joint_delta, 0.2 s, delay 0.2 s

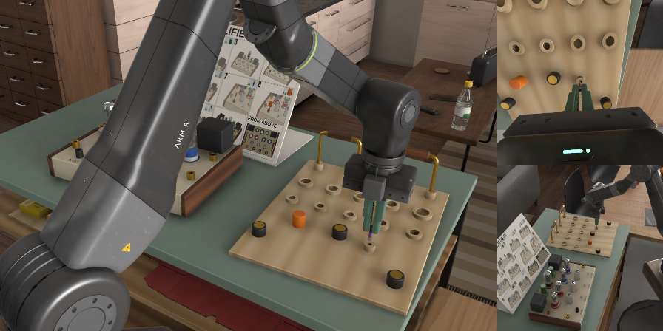R joints -39 44 81 0 55 -20, 514 280 65, 0 0 -100, 86 -52 0, 5. Torso joints 432. Base. Camera 233 -451 610, 7 87 -49, 100 -8 1

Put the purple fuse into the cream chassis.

R446441528500532553495 B500500500
